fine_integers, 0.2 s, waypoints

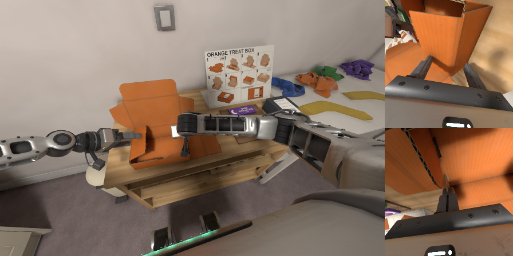R 468 -80 50, 50 -4 -86, 8 100 0, 2. L 468 141 84, 34 -68 -64, 20 72 -66, 77. Base. Head -15 50. Camera 112 -20 518, 62 -17 -76, -26 -97 0
46766,-8042,5031,1000,26094,-296,204,46766,14082,8414,843,25308,-10371,7692,0,0,0,-2629,8724

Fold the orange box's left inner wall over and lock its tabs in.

46589,-8076,3562,891,26457,-277,0,46864,14055,8216,840,25329,-10358,5192,-2,-2,3,-2626,8723
